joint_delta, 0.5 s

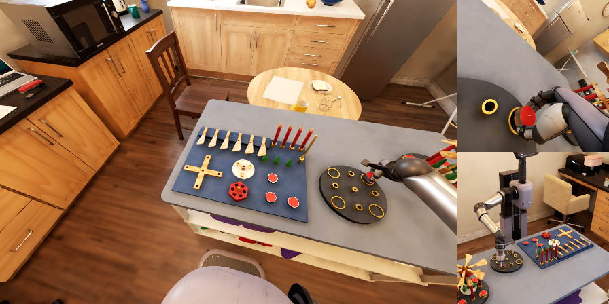R joints 85 76 80 85 -120 -49 54, 534 -453 45, -1 0 -100, 86 -51 0, 32, tips 13 16 104, 20 61 105, 5 60 105, -8 35 47. Torso joints 740. Base. Camera 122 14 604, 58 14 -81, 23 -97 0

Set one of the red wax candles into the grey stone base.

R493508494521467515530485t501511498i499494499m500495498r500500500 B500500500
